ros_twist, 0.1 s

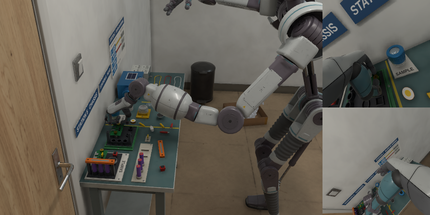R 603 26 1373, 46 73 -51, 70 -65 -30, 119, tips 21 -14 152, 30 130 154, 6 130 155. L 878 231 835, -1 -1 -100, -98 -18 1, 8, tips 24 -38 133, 26 -78 136, 9 -54 92. Base. Camera 504 1614 1807, 10 -85 -52, -99 -11 -1

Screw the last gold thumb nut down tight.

right_twist: {linear: {x: 0.000, y: 0.000, z: 0.000}, angular: {x: 0.00, y: 0.00, z: 0.00}}
right_gripper: {position: 0.119}
right_thumb: {thumb_x: 0.000, thumb_y: 0.000, thumb_z: 0.000}
right_index: {index_x: 0.000, index_y: 0.000, index_z: 0.000}
right_middle: {middle_x: 0.000, middle_y: 0.000, middle_z: 0.000}
left_twist: {linear: {x: -0.014, y: -0.002, z: -0.001}, angular: {x: -0.04, y: -0.01, z: 1.68}}
left_gripper: {position: 0.003}
left_thumb: {thumb_x: 0.000, thumb_y: -0.015, thumb_z: -0.001}
left_index: {index_x: 0.010, index_y: 0.045, index_z: -0.001}
left_middle: {middle_x: 0.000, middle_y: 0.000, middle_z: 0.000}
cmd_vel: {linear: {x: 0.000, y: 0.000}, angular: {z: 0.00}}
